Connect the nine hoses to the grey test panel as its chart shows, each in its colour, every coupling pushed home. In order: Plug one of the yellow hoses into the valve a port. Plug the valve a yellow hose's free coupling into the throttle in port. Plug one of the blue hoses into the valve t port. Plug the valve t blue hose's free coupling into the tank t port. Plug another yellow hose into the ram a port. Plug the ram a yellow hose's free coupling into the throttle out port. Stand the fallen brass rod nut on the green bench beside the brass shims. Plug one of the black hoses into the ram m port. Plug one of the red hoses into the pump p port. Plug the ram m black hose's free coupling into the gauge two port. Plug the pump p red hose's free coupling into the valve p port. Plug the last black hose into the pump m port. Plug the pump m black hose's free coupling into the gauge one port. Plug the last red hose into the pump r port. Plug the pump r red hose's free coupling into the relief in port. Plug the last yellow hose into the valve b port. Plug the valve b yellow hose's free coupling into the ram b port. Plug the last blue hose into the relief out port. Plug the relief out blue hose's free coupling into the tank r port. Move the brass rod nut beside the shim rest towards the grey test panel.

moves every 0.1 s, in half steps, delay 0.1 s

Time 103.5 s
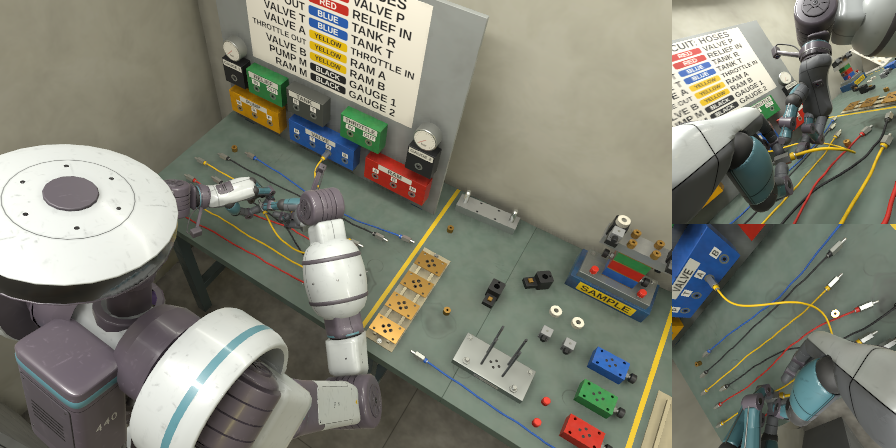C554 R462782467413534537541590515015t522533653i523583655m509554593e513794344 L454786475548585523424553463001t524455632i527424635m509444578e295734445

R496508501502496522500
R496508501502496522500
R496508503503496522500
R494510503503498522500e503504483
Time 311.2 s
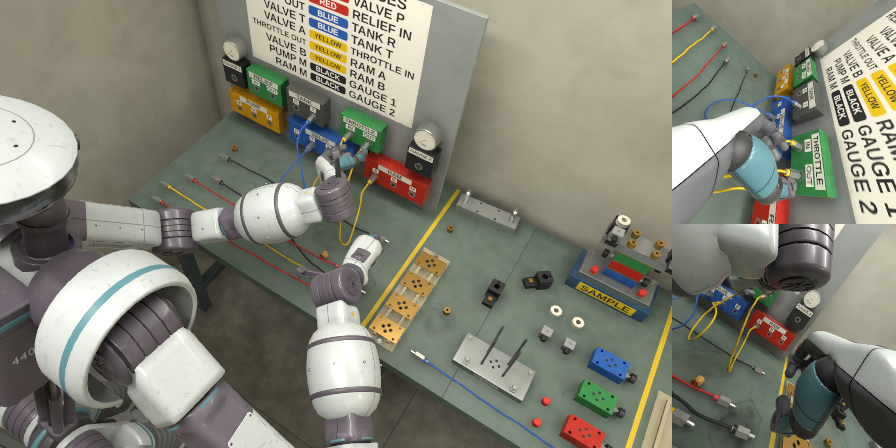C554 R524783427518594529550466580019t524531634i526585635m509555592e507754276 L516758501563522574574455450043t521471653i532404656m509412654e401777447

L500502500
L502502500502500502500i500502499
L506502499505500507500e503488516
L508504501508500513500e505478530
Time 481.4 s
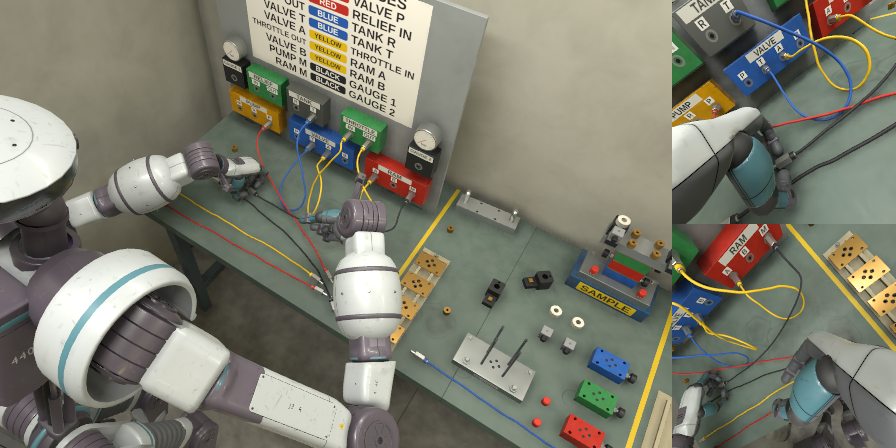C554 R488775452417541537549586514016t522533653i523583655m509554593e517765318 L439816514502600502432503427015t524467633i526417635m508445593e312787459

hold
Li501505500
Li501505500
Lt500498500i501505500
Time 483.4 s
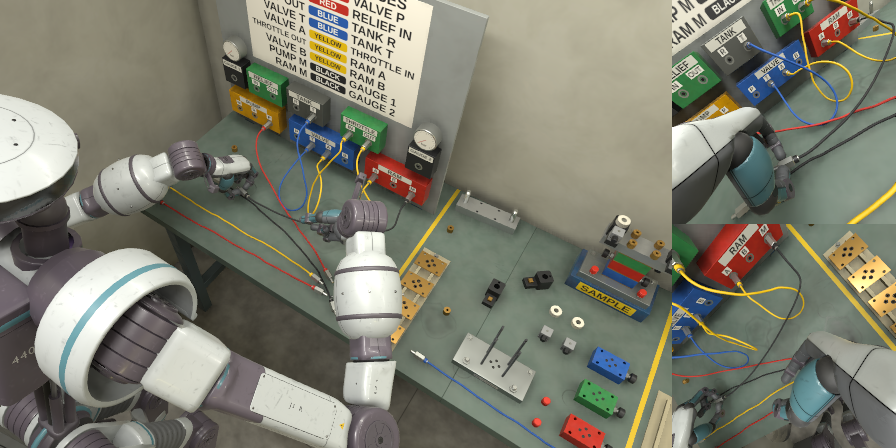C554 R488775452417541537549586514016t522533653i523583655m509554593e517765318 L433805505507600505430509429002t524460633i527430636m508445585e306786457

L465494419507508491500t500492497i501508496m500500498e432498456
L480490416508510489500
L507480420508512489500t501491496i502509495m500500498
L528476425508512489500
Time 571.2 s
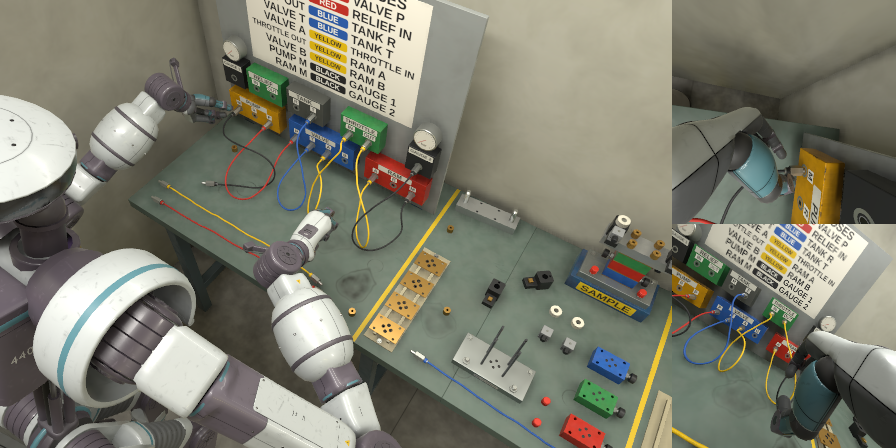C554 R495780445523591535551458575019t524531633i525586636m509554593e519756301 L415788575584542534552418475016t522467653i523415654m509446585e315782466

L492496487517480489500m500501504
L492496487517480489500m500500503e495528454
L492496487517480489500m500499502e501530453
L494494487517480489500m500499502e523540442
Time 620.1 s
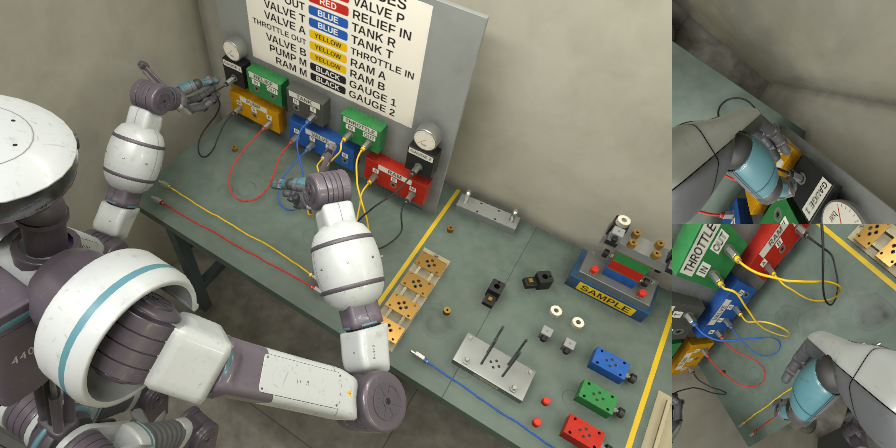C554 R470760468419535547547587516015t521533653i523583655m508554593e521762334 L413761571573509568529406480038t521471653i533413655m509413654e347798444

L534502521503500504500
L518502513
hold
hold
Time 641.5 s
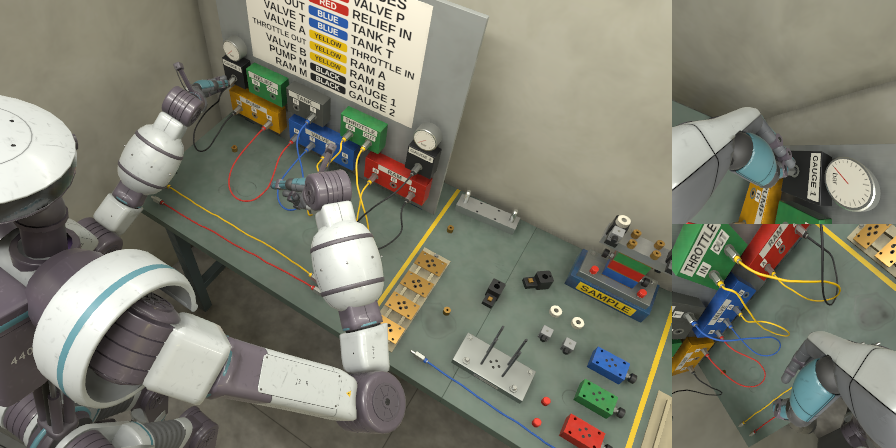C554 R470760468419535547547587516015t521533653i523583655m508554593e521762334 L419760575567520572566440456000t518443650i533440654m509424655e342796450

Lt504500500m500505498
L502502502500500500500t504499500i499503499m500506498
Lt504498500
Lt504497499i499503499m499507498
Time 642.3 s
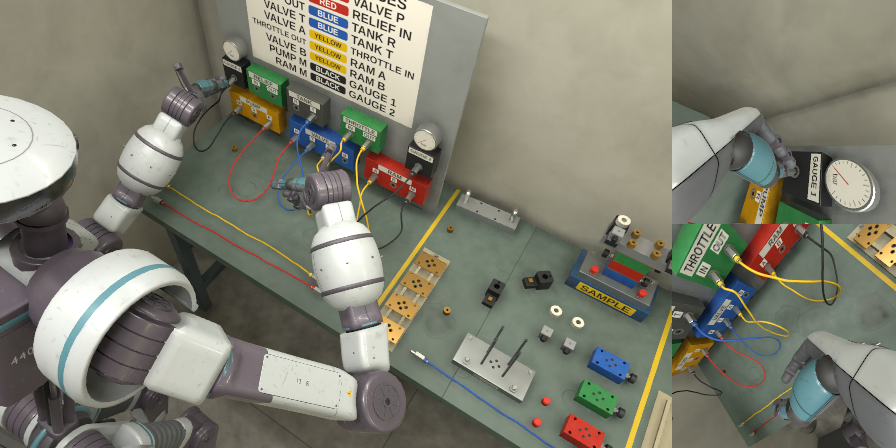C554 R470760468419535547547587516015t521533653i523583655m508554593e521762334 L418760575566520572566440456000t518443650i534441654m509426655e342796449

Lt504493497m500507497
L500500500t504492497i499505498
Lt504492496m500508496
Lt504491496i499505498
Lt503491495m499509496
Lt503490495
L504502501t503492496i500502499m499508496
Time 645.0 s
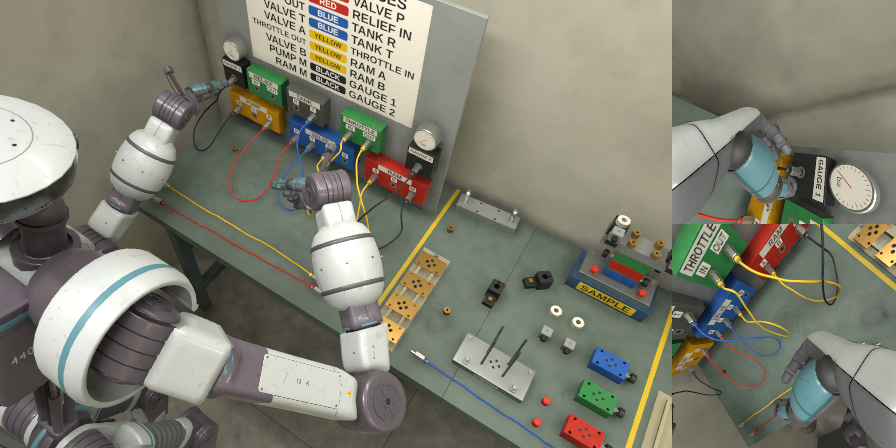C554 R470760468419535547547587516015t521533653i523583655m508554593e521762334 L415759570568518571562434457037t521471653i534413655m509413654e339798445

L508504509487498482500e519498505
L508506509487500482500e500494514
L508504509487500482500e497494517
L508504511487500484500e495492519
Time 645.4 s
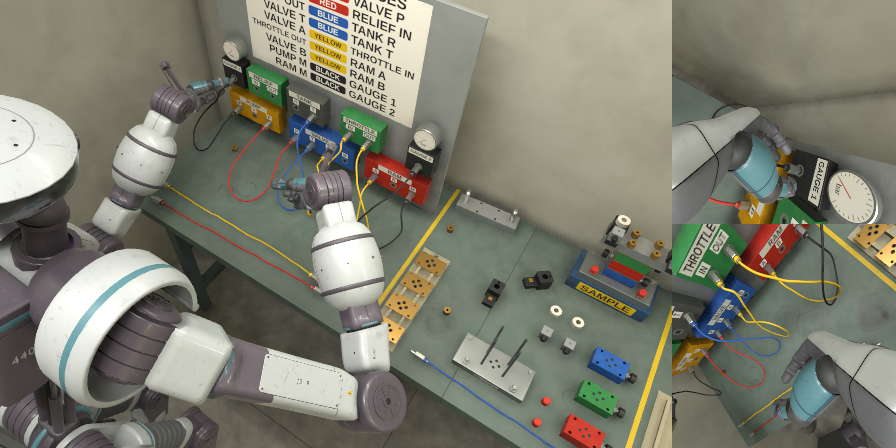C554 R470760468419535547546587516015t521533653i523583655m508554593e521762334 L417760572570516570554424463037t521471654i534413655m509413654e343797447

L517506516492500491500e501490520
L521506519497500496500e509490517
L516506512e509494509
Le505498503
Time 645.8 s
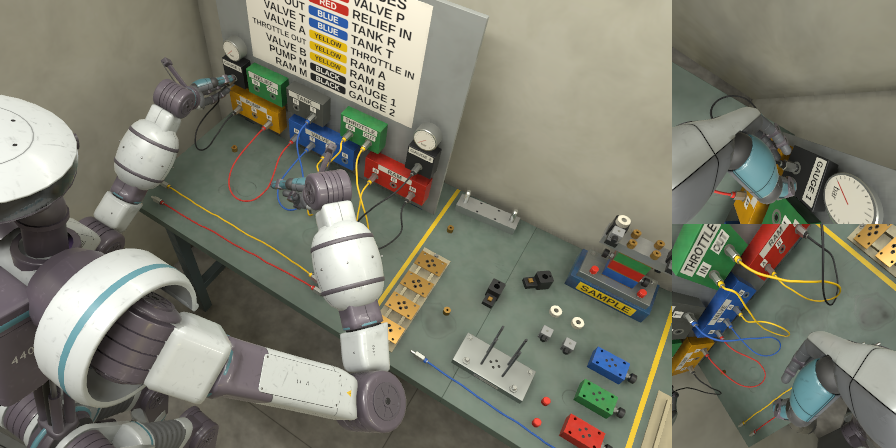C554 R470760468419535547547587516015t521533653i523583655m508554593e521762334 L421761575571514569547418468037t521471654i534413655m509413654e343795450

L500498500
hold
hold
hold
Lt500496500i499505500m500503501
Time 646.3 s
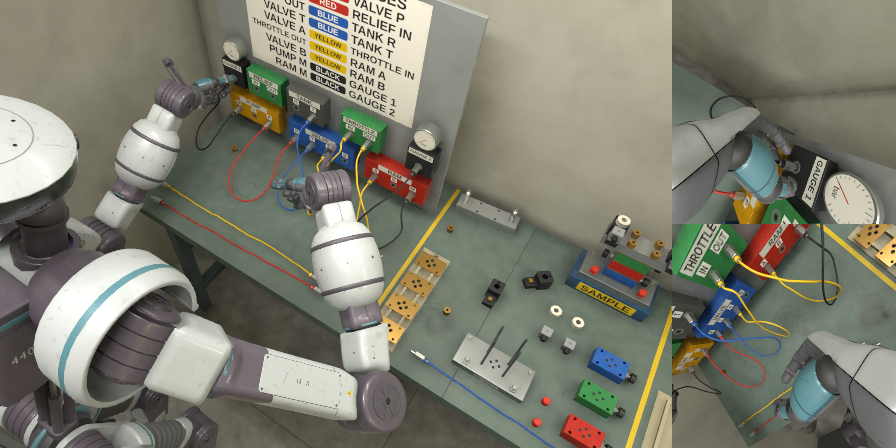C554 R470760468419535547547587516015t521533653i523583655m508554593e521762334 L421761575571514569547418468037t521471654i534413655m509413654e344795451

Lt500494500i499507500m500504501
Li500507499m500505500
Lt500495500i500507500m500506500
Lt500495500i500506500m500506500
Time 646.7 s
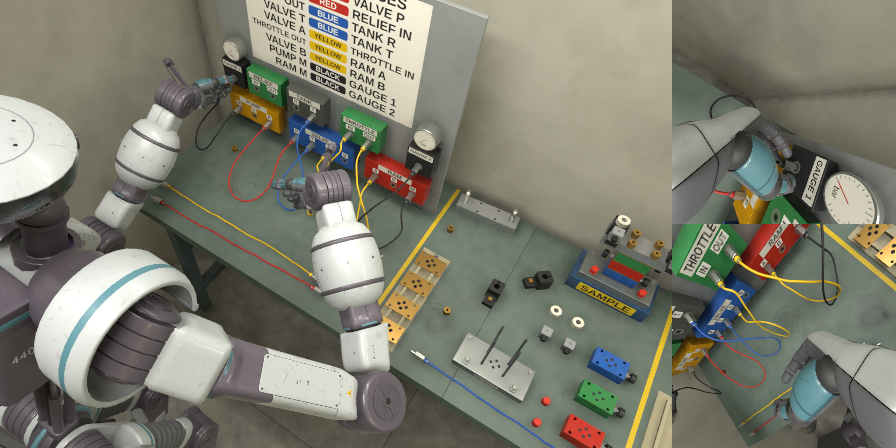C554 R470760468419535547547587516015t521533653i523583655m508554593e521762334 L421761575571514569547418468026t521465654i534420655m509418655e344795451

Lt500495500i500505500m500505500
Lt500495500i500507500m500506500
Lt500495500i500501500m500501500
Lt500495500
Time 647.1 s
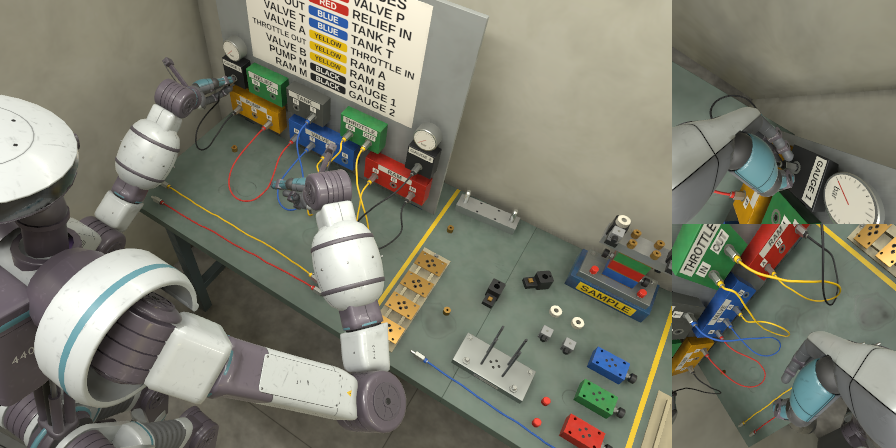C554 R470760468419535547547587516015t521533653i523583655m508554593e521762334 L421761575571514569547418468015t521460654i534426655m509424655e344795451

Lt500495499m500498499
Lt500495500
Lt500495500
Lt500501500i500502499
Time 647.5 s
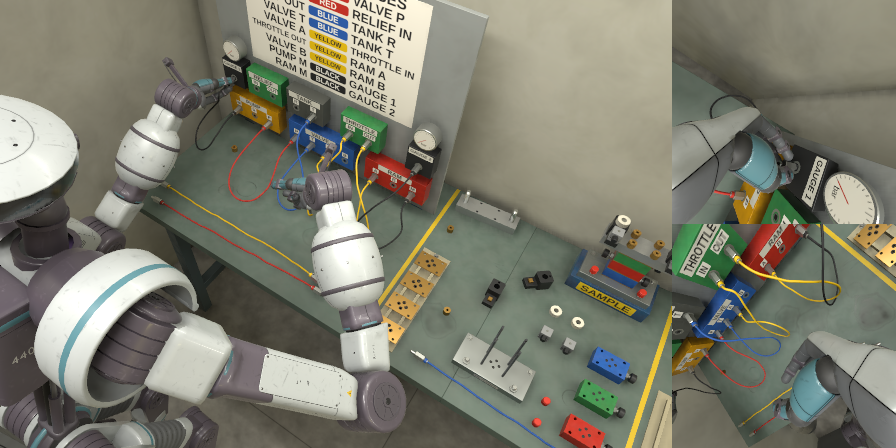C554 R470760468419535547547587516015t521533653i523583655m508554593e521762334 L421761575571514569547418468010t522454653i534425655m509423654e344795451

Lt501486495i499510497m500508497
Lt503472488i497517494m499515494
Lt505463482i496520492m499519492
hold
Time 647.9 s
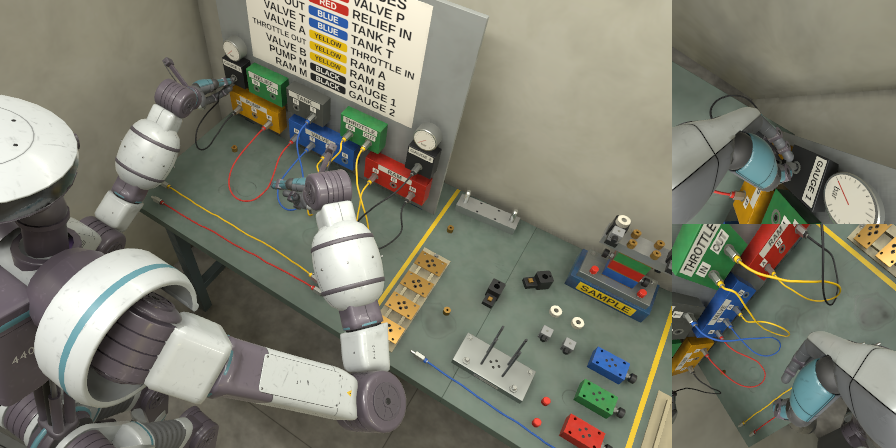C554 R470760468419535547547587516015t521533653i523583655m508554593e521762334 L421761576571514569547418468003t522450652i534428654m508427653e344795451

hold
Lt503470485i496518493m500511495
Lt504469485i496519493m499512495
Lt504467483i496520492m499513494
Li496521492
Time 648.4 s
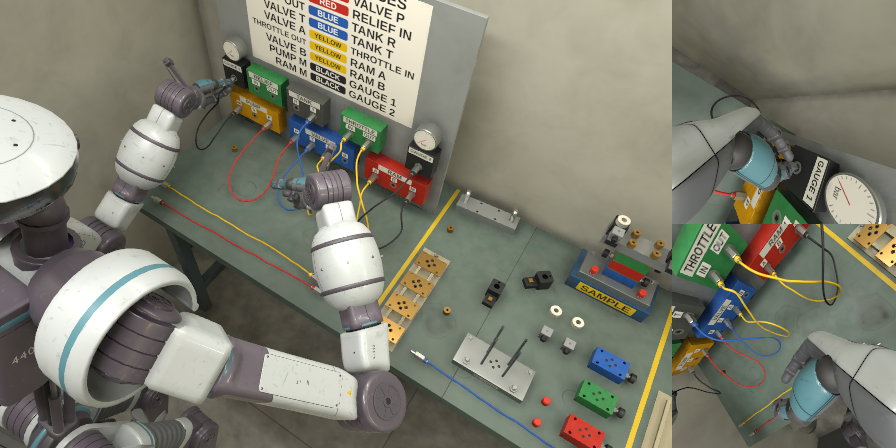C554 R470760468419535547547587516015t521533653i523583655m508554593e521762334 L421761575571515569548418469000t522448652i534427655m508429652e344795451

L503498504m500513494
L503498506
L505500507
L506500509505500503500
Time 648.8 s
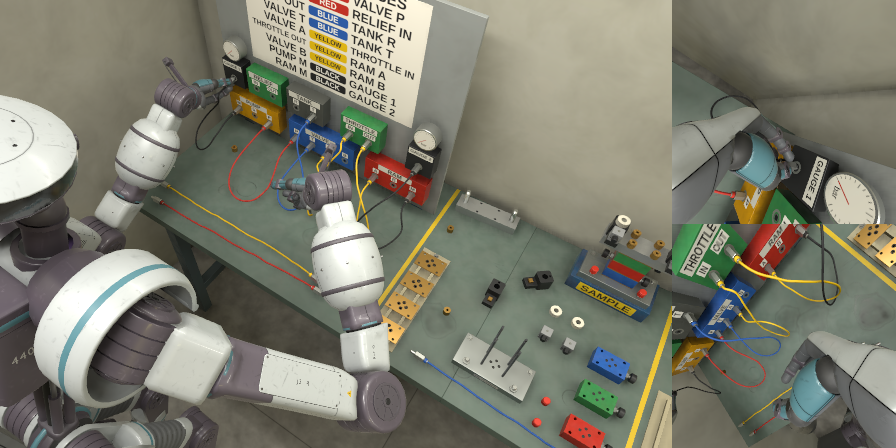C554 R470760468419535547547587516015t521533653i523583655m508554593e521762334 L421761575571515569548418469000t522447651i535428655m507431651e344795451

L508500511510500513500
L510498511515500520500
L510498513518500521500
L510500515
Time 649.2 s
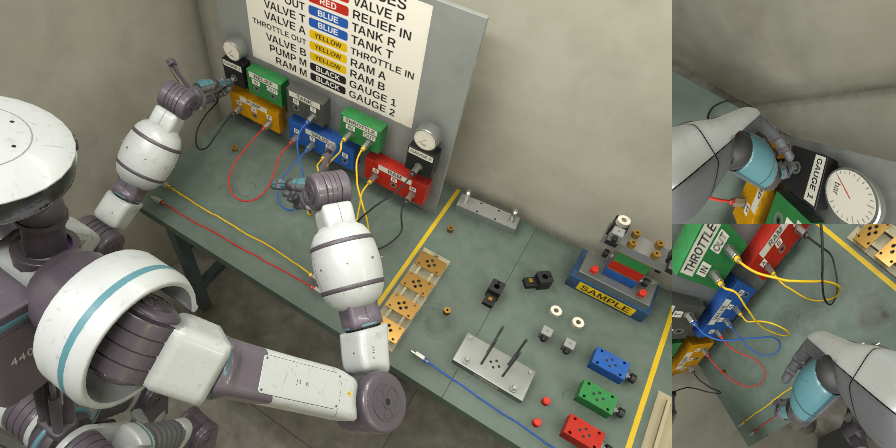C554 R470760468419535547547587516015t521533653i523583655m508554593e521762334 L421761575570516570553422466000t523447651i535427655m507432651e343795451

L511500517497500492500
L511500518486500478500e519496505
L511500520483500472500e521494505
L513502520483500472500e525496504
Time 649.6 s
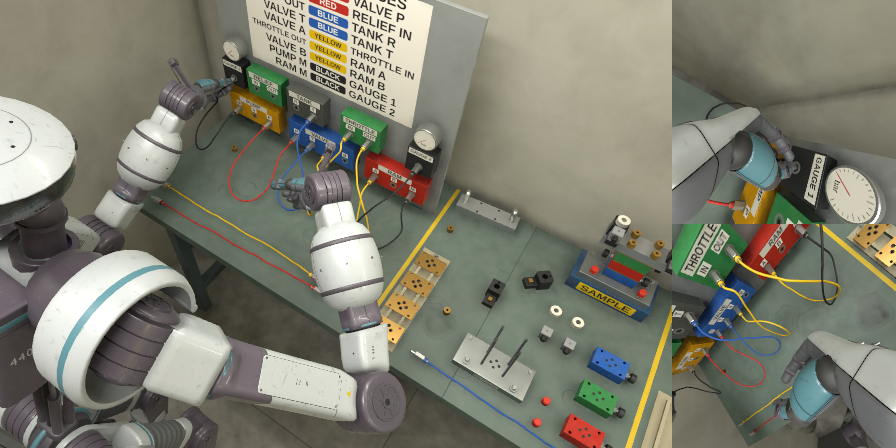C554 R470760468419535547547587516015t521533653i523583655m508554593e521762334 L421761576569517570553423466000t523447651i535427655m507432650e343794452

L514502522485500472500
L516502522494500485500
L518502523507500505500
L520502523517500520500
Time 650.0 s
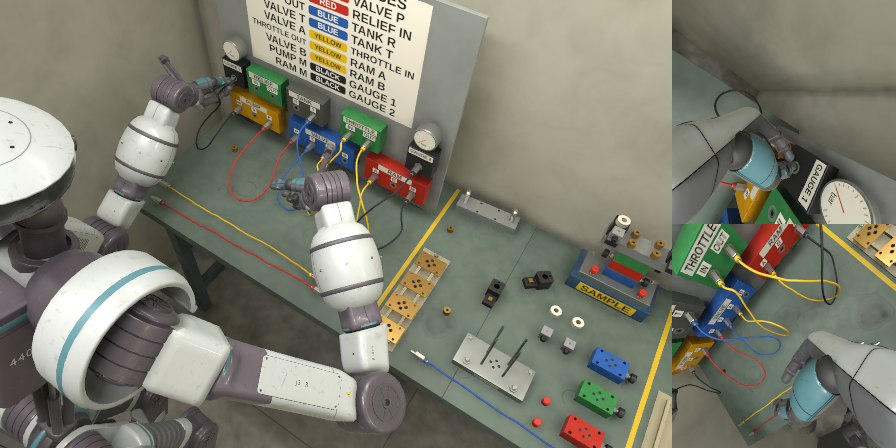C554 R470760468419535547547587516015t521533653i523583655m508554593e521762334 L421761576572513568540412474000t523447651i535427655m507432650e347794451

L520502525522500525500
L520502525
L519504527499500496500e508492513
L516508522492500487500
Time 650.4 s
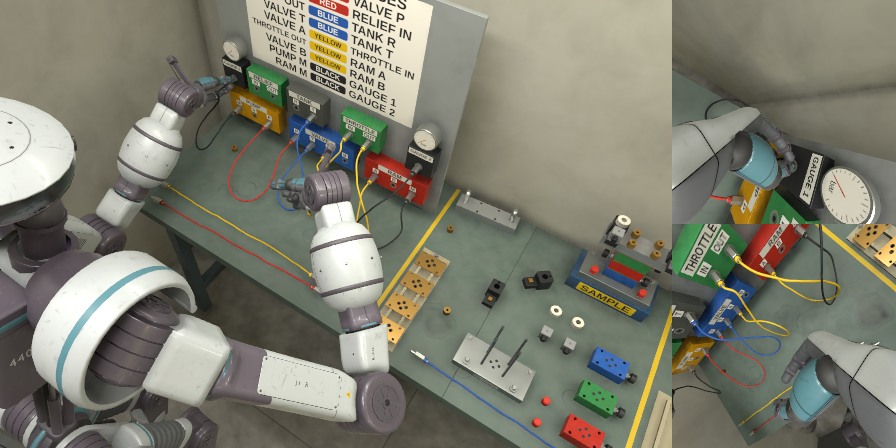C554 R470760468419535547547587516015t521533653i523583655m508554593e521762334 L422760577570516570552422466000t526445650i535429655m507435648e345794453

hold
L516510522
hold
hold
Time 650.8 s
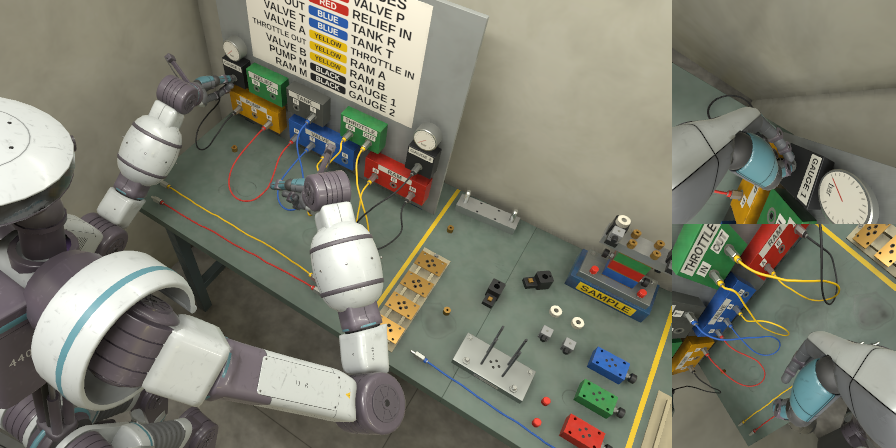C554 R470760467419535547547587516015t521533653i523583655m508554593e521762334 L422760577570515569548418469000t526445650i535429655m507435648e346794453

L510510515
L506510509
L502510502
L500510498
L500510498
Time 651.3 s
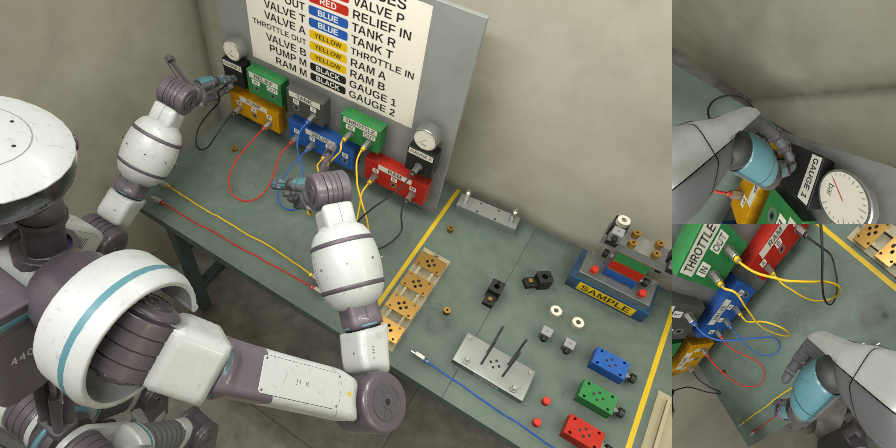C554 R470760468419535547547587516015t521533653i523583655m508554593e521762334 L422760577571515569548418468000t526445650i535429655m507435649e345794452

L500508498
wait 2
L500502502500500500500
Lt500475488m501507497
Lt499479490i495517493m501506498
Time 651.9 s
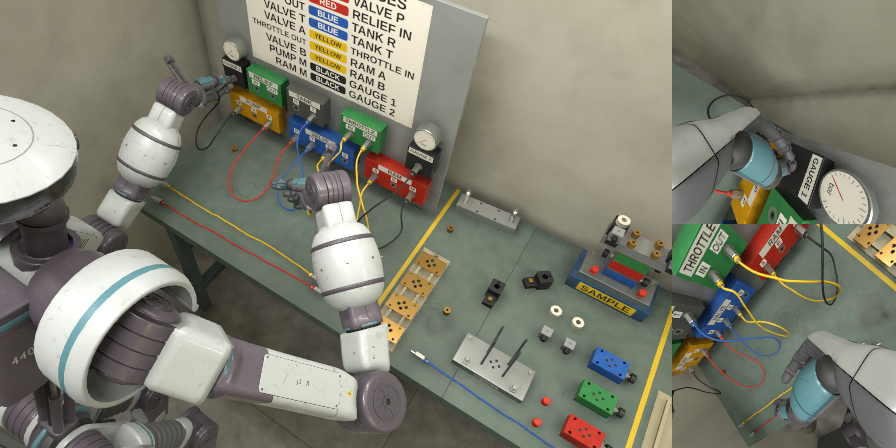C554 R470760468419535547546587516015t521533653i523583655m508554593e521762334 L422760576571514569548418468000t526443650i535428655m507434650e345794452

Lt498483493i496515494m501504499
Lt498487495i496514495m501503499
L500502502t497492497i496512496m501501500
Lt496496499i496510497m501499501
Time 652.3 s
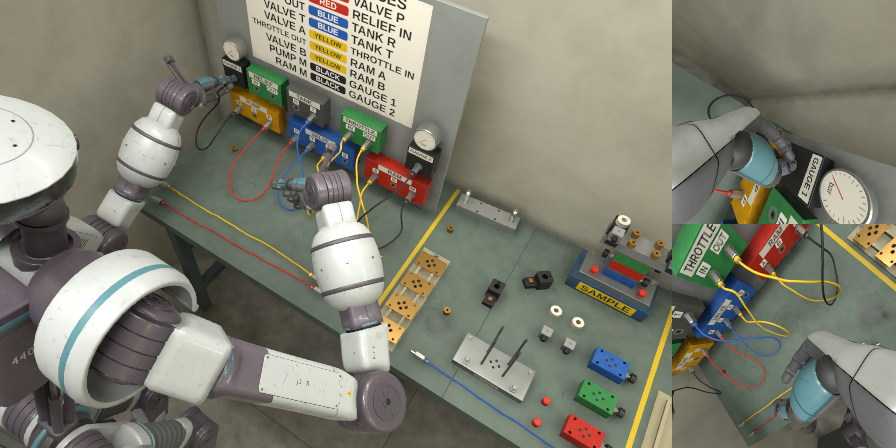C554 R470760468419535547547587516015t521533653i523583655m508554593e521762334 L422760576571514569548418468000t527442650i536428655m507434651e345794451

L500502502t496500500i497508498m501497502
Lt495503501i497506498m501496502
hold
Lt497501500i497507498
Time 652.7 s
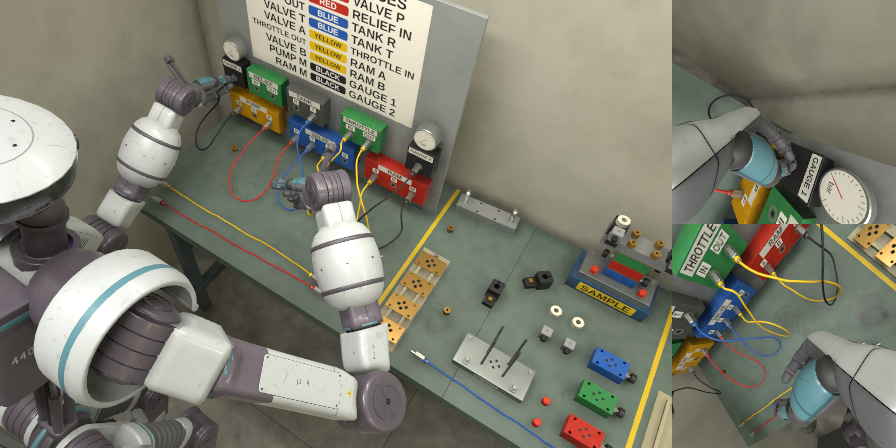C554 R470760468419535547547587516015t521533653i523583655m508554593e521762334 L422759576571514569548418468000t525444651i536427656m507433652e345794451

hold
L498510502t499506501i498502499m501492503
L498512502t498516502i499494499m501487503
L498512502498500500500t499520501i499489499m502484503
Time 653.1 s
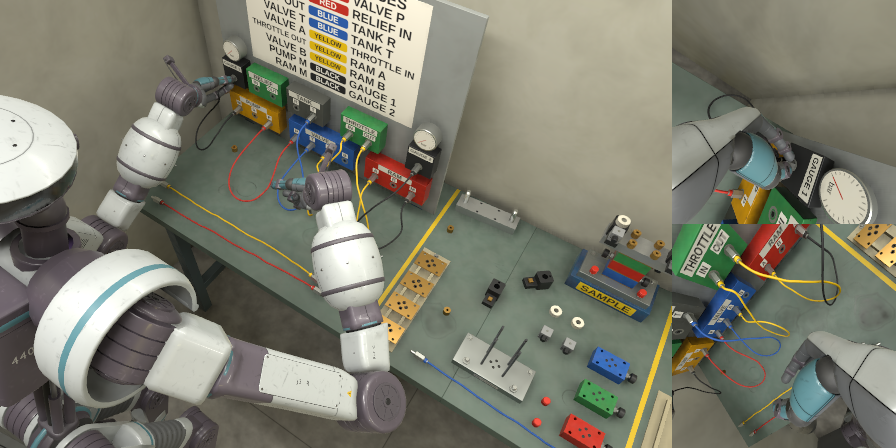C554 R470760468419535547547587516015t521533653i523583655m508554593e521762334 L422760576571513569547418467000t522449652i535427656m507433651e345795451

L498512502t499515501i499490499m502482504
Li498491500m502483504
L496500503500500498500i498497500m501493501
L479490495i499500500m500501500
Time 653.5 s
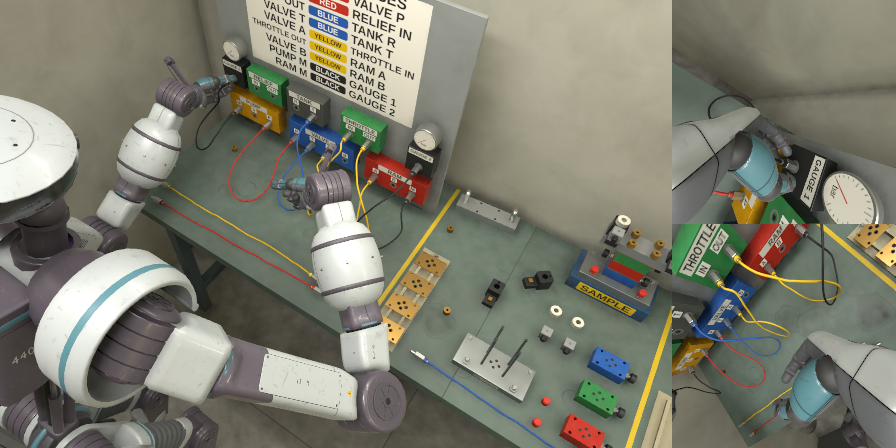C554 R470760468419535547547587516015t521533653i523583655m508554593e521762334 L421761577571514569548418468031t521467653i534416654m509414655e345795451

L459482486498502500500i500502500
L443476475498508502500e447502500
L435478464496516503500e427502498
L436486452495526505500
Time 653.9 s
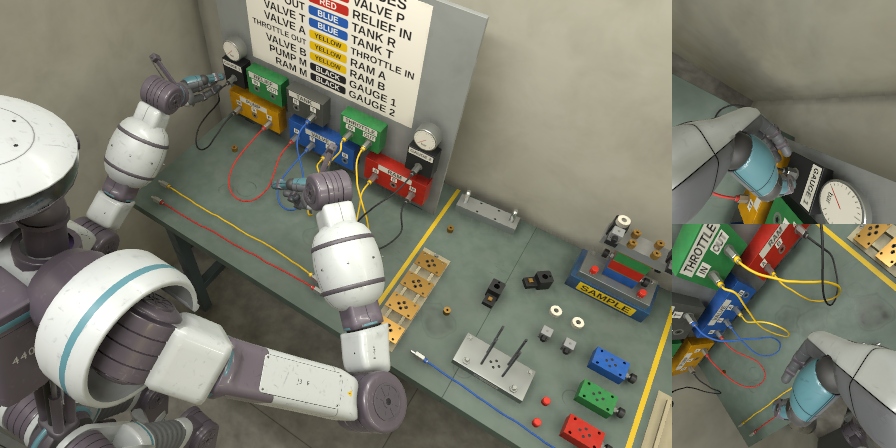C554 R470760468419535547546587516015t521533653i523583655m508554593e521762334 L412757572573515566547418467030t521467654i534417654m509416655e339795450

L442488442495534505500
L447490438495536505500e409496488
L449490437495536505500e409492490
L452492441495534505500e418488491
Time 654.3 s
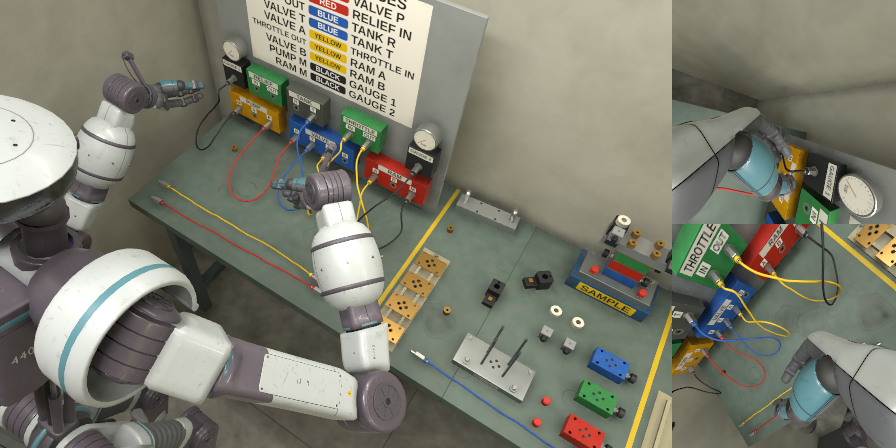C554 R470760468419535547546587516015t521533653i523583655m508554593e521762334 L401755559586520548541418460030t521467654i534417654m509416655e321795448

L457494446495532505500
L467494461497526505500
L477498473498516502500
L490500487498508502500
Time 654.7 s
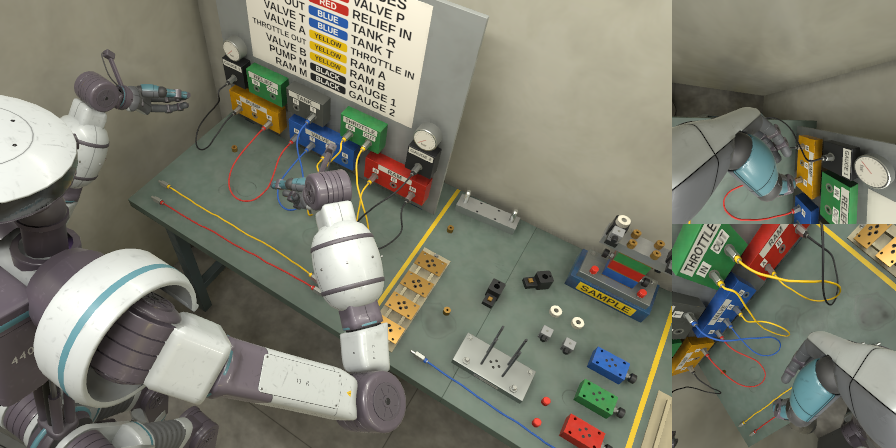C554 R470760468419535547547587516015t521533653i523583655m508554593e521762334 L393753548593524529535418455030t521467654i534417654m509416655e307793446

hold
hold
hold
Li500499501
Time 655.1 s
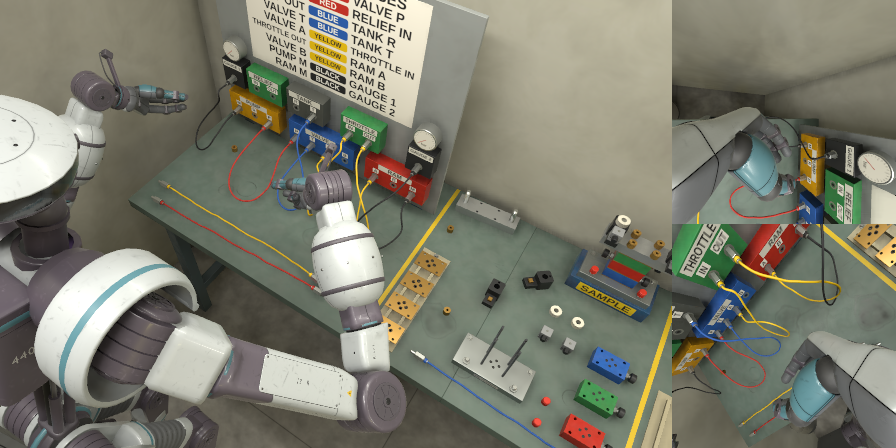C554 R470760468419535547547587516015t521533653i523583655m508554593e521762334 L392753547593525527535418455030t521467654i534417655m509416655e305792446

Lt500507501i499490502m499507496
Lt500522502i496475503m498522479
Lt500537500i492463499m499529455
Lt500538497i493466496m500521452
Lt501526496i493479495m501504466
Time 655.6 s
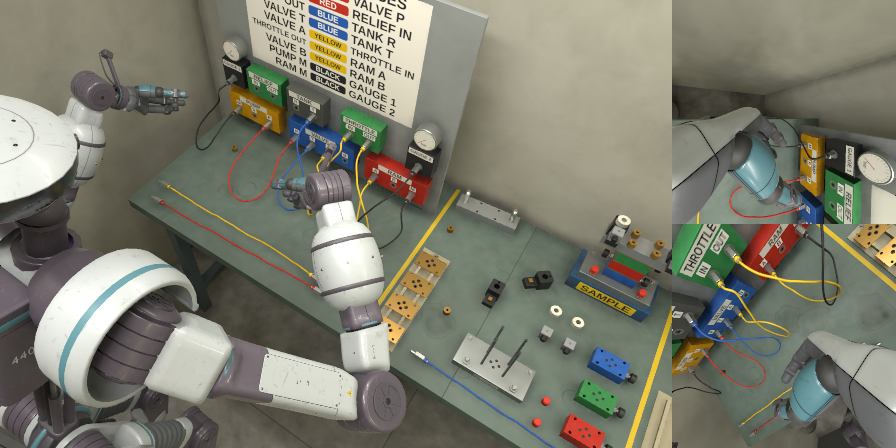C554 R470760468419535547547587516015t521533653i523583655m508554593e521762334 L392753547593525527535418455060t521495655i528385657m507444620e305792446

Li495491497m501500483
Lm500499492
Lt500501500
hold
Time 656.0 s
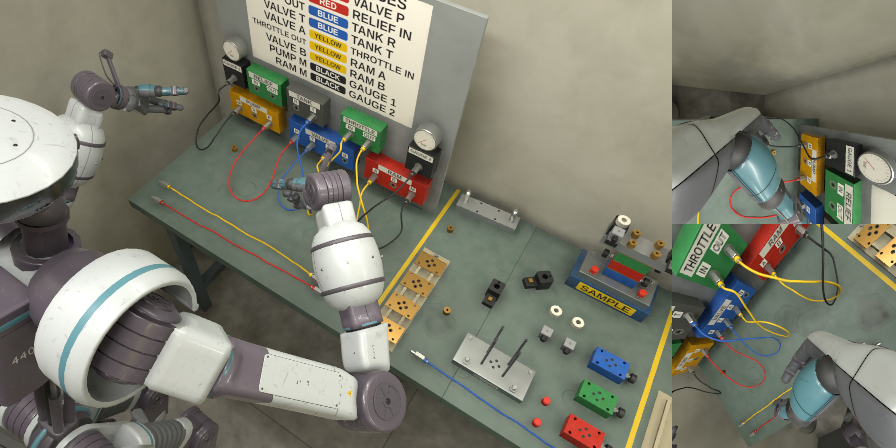C554 R470760468419535547547587516015t521533653i523583655m508554593e521762334 L392753547593525527535418455085t522514652i522371653m508445594e305792446

hold
hold
R487514506498496498500 L510502496505504505500t500497501i500511502
R472532513495494497500 L521502493510510511500t500493501i500514502
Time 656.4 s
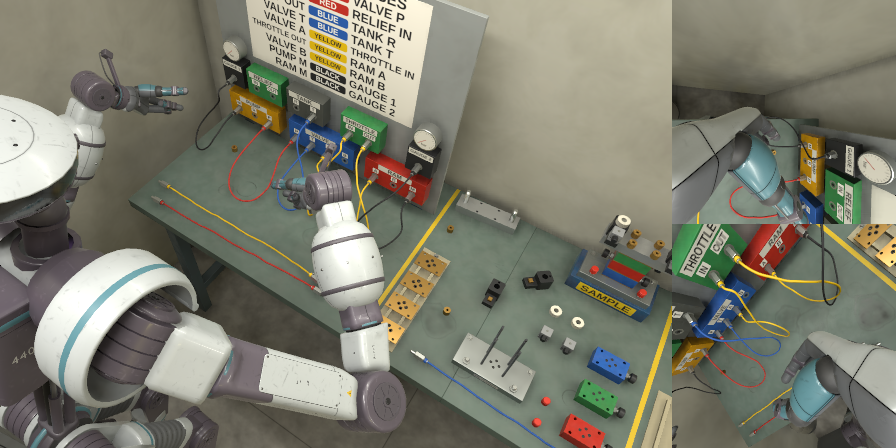C554 R470760468419535547547587516015t521533653i523583655m508554593e521762334 L392753547593525527535418455085t522514652i522371653m508445593e305792446

R456550519493492495500 L533502489515514516500t500490501i500515501
R451556522493492495500 L540500483520516521500t500490500i500511500
R456550519493492497500 L544500481524518524500t500490500i500511500
R470536513495494497500 L545500481524520524500t500490500i500506500
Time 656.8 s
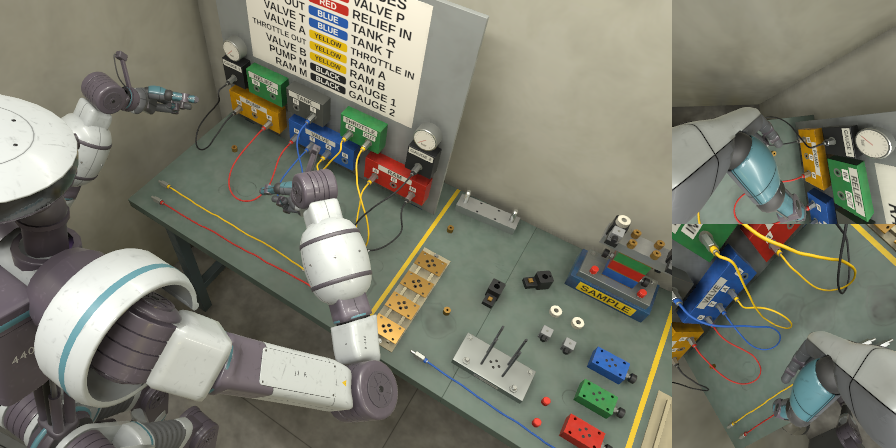C554 R460771472417539540548586515015t521533653i523583655m508554593e518766341 L400754544591535521540430441064t522502653i522390654m508445593e303790449

R485518505 L547500480522520523500t500489500i500506498
R494504501 L547500480522518523500t500491499
L547502480524518522500t499495500i499502499
L547500480524518524500t500497499e495478531
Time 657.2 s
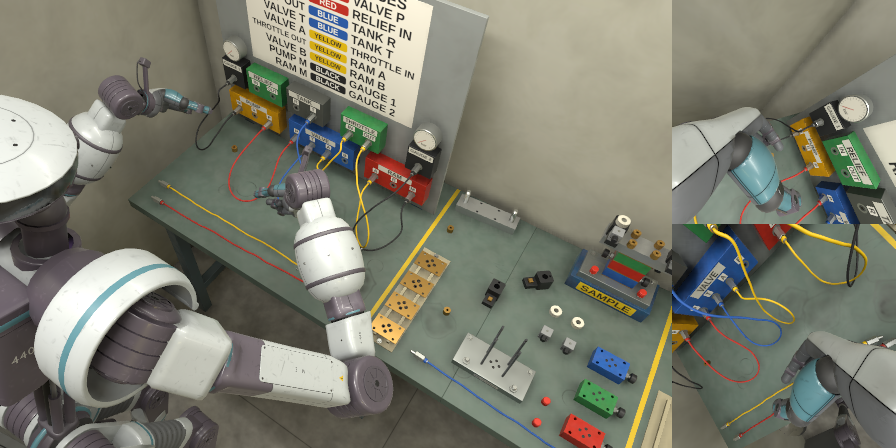C554 R457775473417541538549586514015t521533653i523583655m508554593e516768344 L410755540586548515542449425048t522489653i522398653m508445593e302786455

L547502480524518524500e497476535
L545502481524518522500t498498499
L547504480522518523500
L547498480524518522500
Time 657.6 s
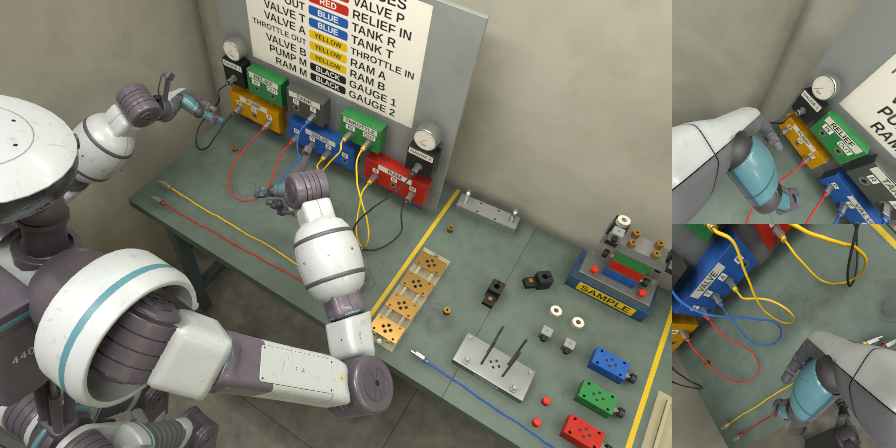C554 R457775473417541538549586514015t521533653i523583655m508554593e516768344 L419756536578561514538471412045t521487652i521397653m508445593e302782461

R502500500 L547500480524518524500
L547502478524518524500
L547502478524518522500
L547504478524518522500e519482529
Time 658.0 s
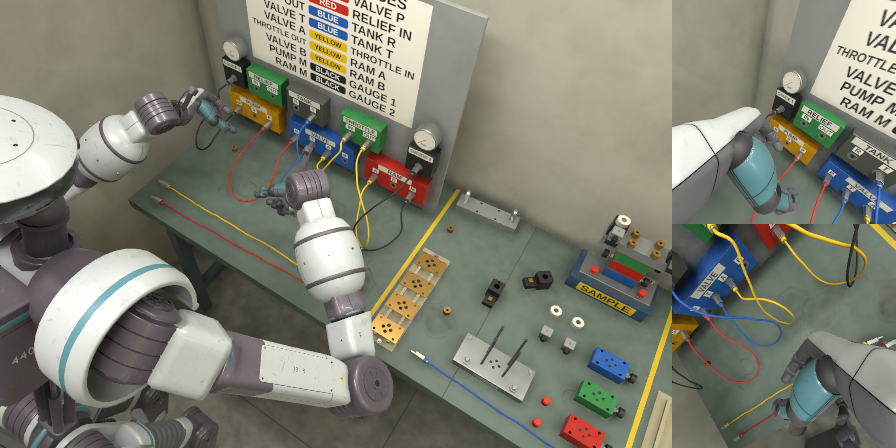C554 R457775473417541538549586514015t521533653i523583655m508554593e516768344 L428756532569571516531491405045t519487652i521397653m508445593e306778468

L539506478522518523500
L525508478520520523500
L505512479514520522500
L487514482507518519500
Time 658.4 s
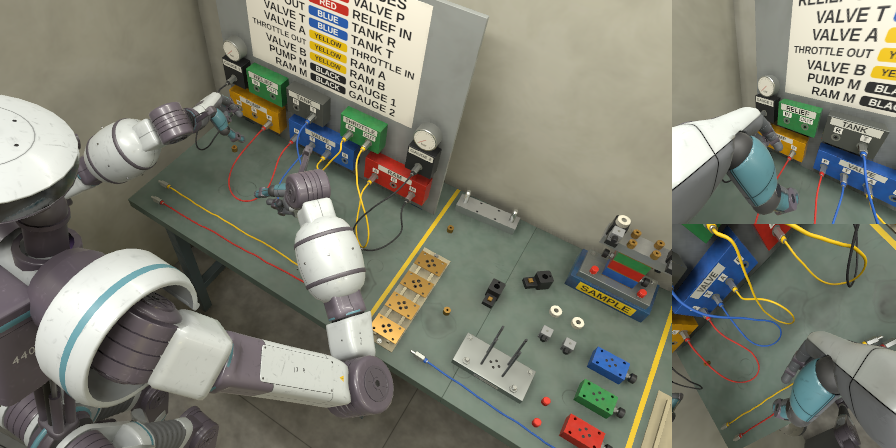C554 R458775473417541538549586514015t521533653i523583655m508554593e516768344 L436758527556580520515514402045t519487652i521397653m508445593e309775474

L484512486502514514500
L488508490502510510500
L495504495
L500502498500502502500
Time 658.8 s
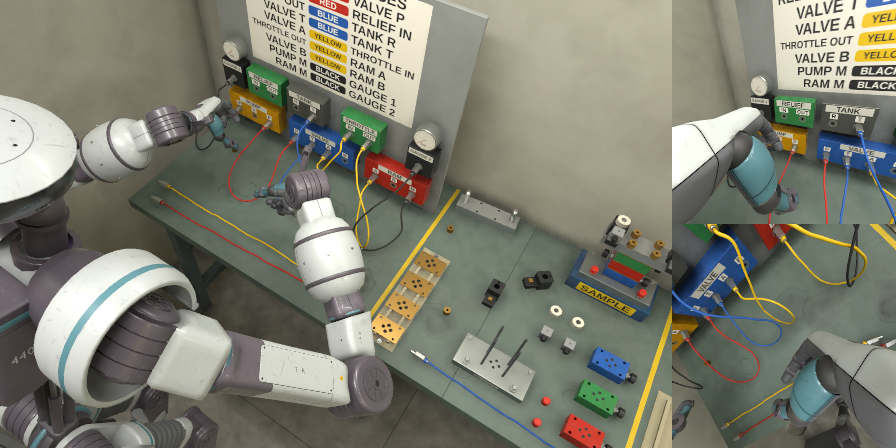C554 R457775473417541538549586514015t521533653i523583655m508554593e516768344 L433761524550585517505517402045t519487652i521397653m508445593e304771475

hold
hold
hold
Le512518484
Le527540465
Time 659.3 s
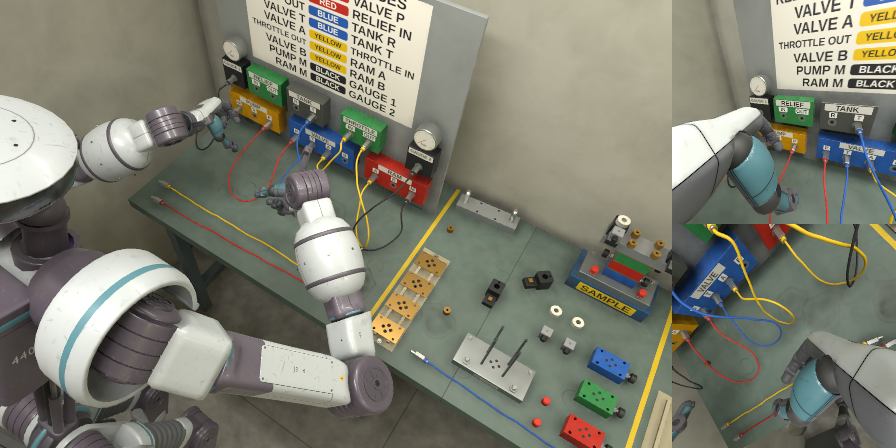C554 R457775473417541538549586514015t521533653i523583655m508554593e516768344 L433761524549585517504517402045t519487652i521397653m508445593e303771476

Le535552454
L500500500e539554453
Le543552451
Le547550450
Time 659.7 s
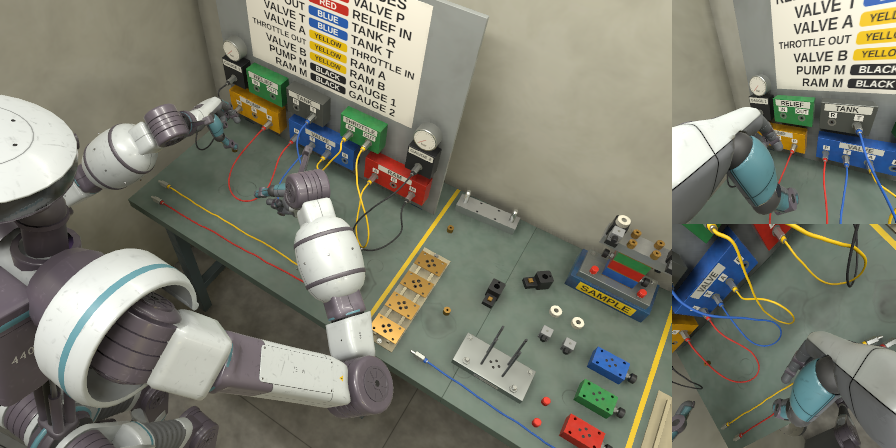C554 R457775473417541538549586514015t521533653i523583655m508554593e516768344 L433761524550585516504517401045t519487652i521397653m508445593e310780467

Le549546450
Le550544447
Le554540447
L500500502e556538444
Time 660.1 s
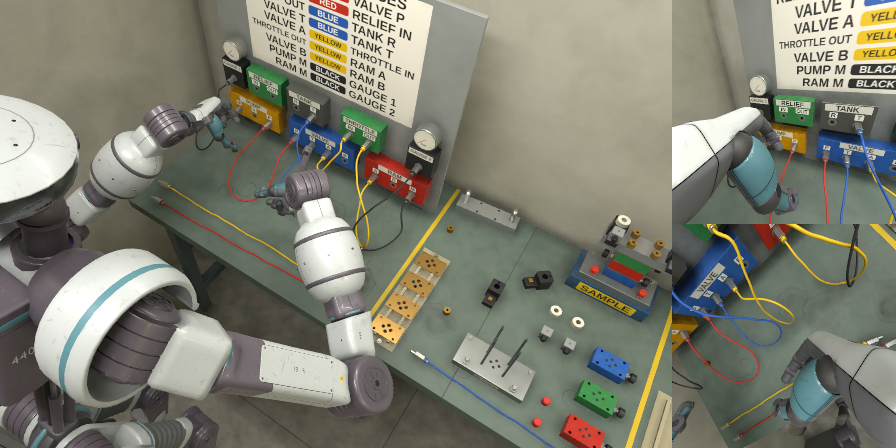C554 R457775473417541538549586514015t521533653i523583655m508554593e516768344 L433761524550585516504517401045t519487652i521397653m508445593e321790457

Le558534444
L500500500e557530448
Le537520466
hold
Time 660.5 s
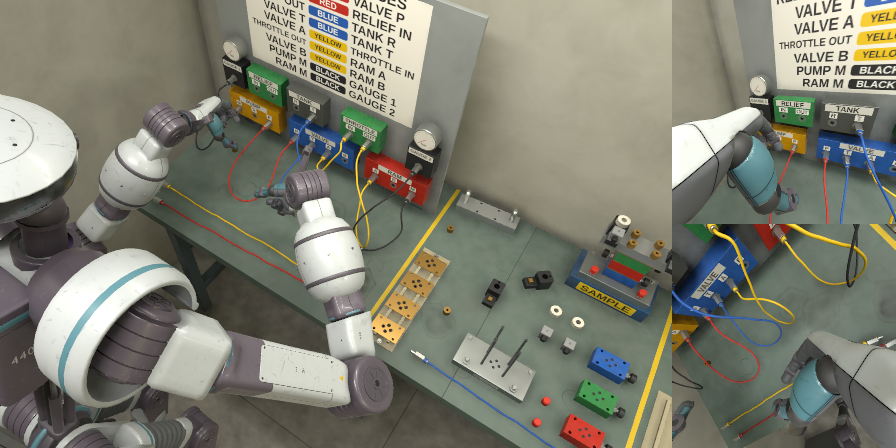C554 R457775473417541538549586514015t521533653i523583655m508554593e516768344 L433761524550585516503517401045t519487652i521397653m508445593e333797445

hold
hold
hold
L498502500
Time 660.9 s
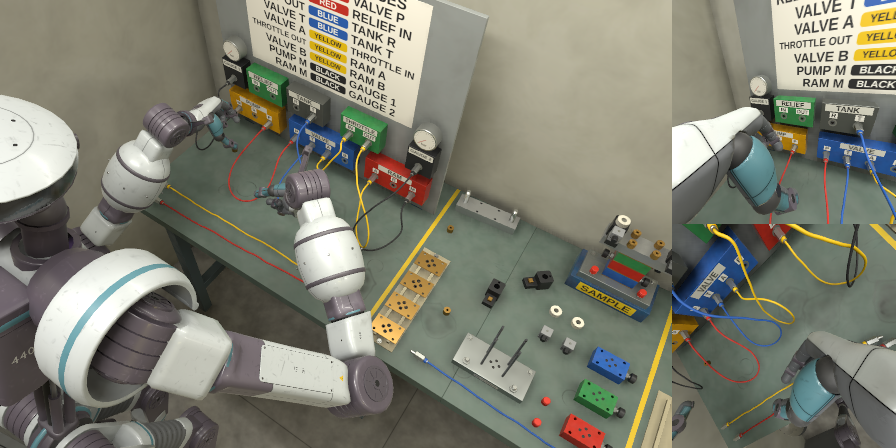C554 R457775473417541538549586514015t521533653i523583655m508554593e516768344 L433761524550585517504517402045t519487652i521397653m508445593e335798444

L489506498501502504500
L477510494499506508500
L462516488498512512500
L449524484497516517500
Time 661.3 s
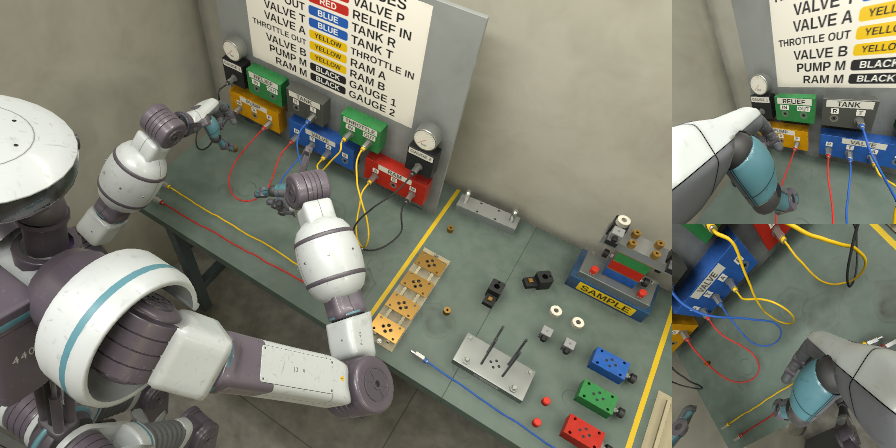C554 R458775473417541538549586514015t521533653i523583655m508554593e516768344 L430763523547587515500517401045t519487652i521397653m508445593e332798444

L430532481493520521500
L416536479492524526500
L405538477490526528500
L403538475490526526500
